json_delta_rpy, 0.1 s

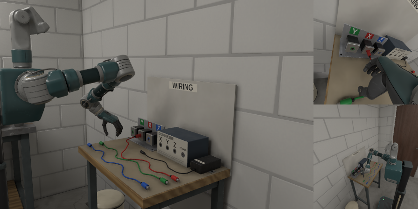R 482 8 73, 12 8 -99, 77 -64 5, 44, tips 15 17 124, 21 76 125, 4 77 125, -13 77 121, -28 79 109. Base. Camera -240 -1167 459, 66 74 -16, 75 -66 1

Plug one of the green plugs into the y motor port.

{"arm": {"position": {"x": -6.9, "y": 8.1, "z": -3.6}, "rotation": {"roll": -0.3, "pitch": -0.7, "yaw": 5.9}, "grip": 0.47}}
